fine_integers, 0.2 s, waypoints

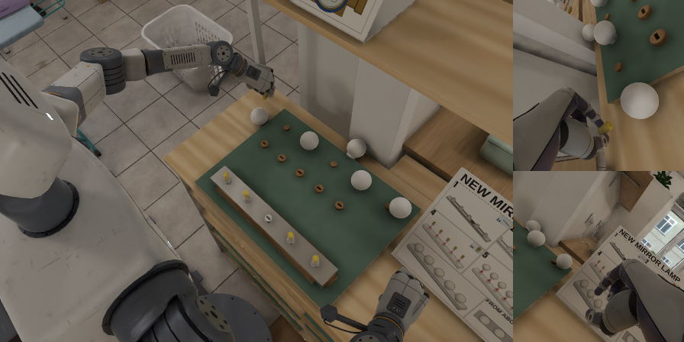R 442 -340 135, 46 10 -88, 86 19 47, 13, tips 15 27 124, 15 67 126, 6 44 74, -10 40 66, -21 39 59. L 662 328 60, 34 14 -93, -37 93 0, 2, tips 15 -34 124, 16 -60 125, 7 -44 67, -10 -41 59, -21 -41 53. Base. Camera 135 -373 1022, 27 45 -85, 74 -67 -12
44187,-33953,13481,17432,21661,5397,1318,1533,2698,12429,1514,6677,12555,629,4354,7408,-955,4006,6574,-2090,3896,5931,66174,32817,5965,-5265,27215,997,232,1494,-3440,12408,1569,-5988,12509,662,-4355,6652,-977,-4145,5902,-2134,-4102,5316,0,0,0

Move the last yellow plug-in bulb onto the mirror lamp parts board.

44209,-33952,13469,17430,21661,5397,1328,1546,2691,12431,1479,6678,12551,616,4373,7382,-957,4010,6553,-2156,3905,5887,65140,31164,6460,-6464,27069,1248,0,1574,-4035,12236,1650,-5435,12339,650,-4345,6689,-989,-4158,5906,-2090,-4107,5292,0,7,-2
